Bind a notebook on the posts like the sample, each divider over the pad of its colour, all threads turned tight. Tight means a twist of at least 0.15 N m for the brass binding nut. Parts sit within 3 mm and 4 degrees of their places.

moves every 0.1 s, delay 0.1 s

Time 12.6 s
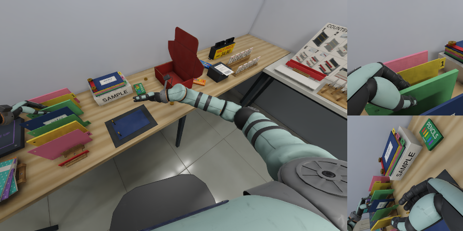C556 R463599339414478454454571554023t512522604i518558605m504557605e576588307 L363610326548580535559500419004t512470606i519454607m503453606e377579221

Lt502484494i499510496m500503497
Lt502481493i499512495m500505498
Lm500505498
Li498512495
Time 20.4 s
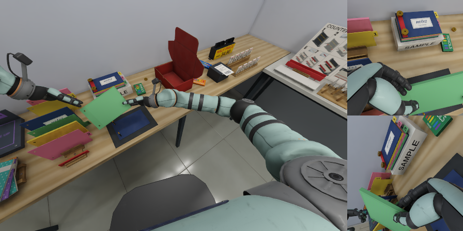C556 R454600331410481460462578549003t512529605i519543605m503546605e573581312 L416587316582557498548430447020t513477604i518444605m503444605e372556230

R523515503485500491500 L499510485
R522515504486500491500 L500505492
R522516504486500490500 L501501497500500500500
R522515503485500490500
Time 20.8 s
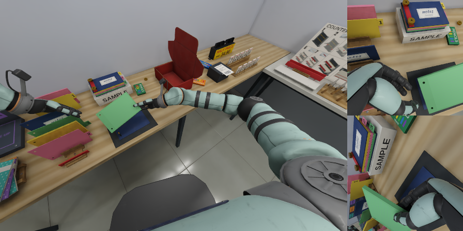C556 R464608334408486464474592529003t512530604i517545605m503546605e578579312 L415591310582557498548430447020t513477605i518444605m503445605e372557226

R521514503485500491500
R517512502488499493500
R513508502492499495500
R508503500496500497500
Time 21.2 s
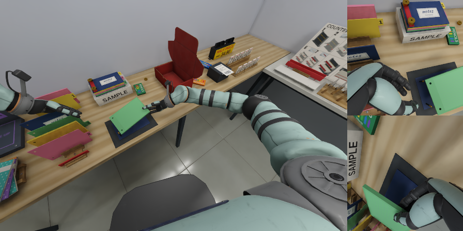C556 R472615335406491466487599510003t512530604i517545605m503546605e580577312 L415591310582557498548430447020t513477605i518444605m503445605e371557226

R503500499
hold
hold
R501501499496503501500
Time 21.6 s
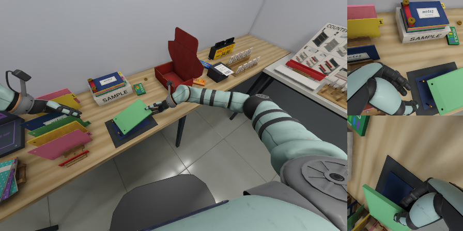C556 R473615335406492466489599508003t512530604i517544605m503546605e580577312 L415591310582557498548430447020t513477605i518444605m503445605e372557226

R500503499492505502500 L501498499
R498503498492505503500
R496503495494505502500
R491503491496503501500
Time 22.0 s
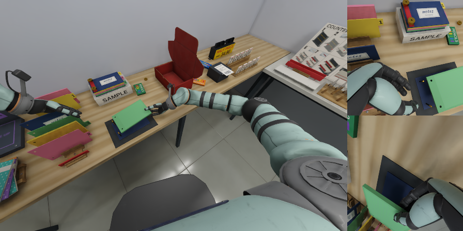C556 R472617335404486475486599498003t512530604i517544605m503546605e580580311 L415591310582557498548430447020t513477605i518444605m503445605e371556226

R487502489
R491500492
hold
hold
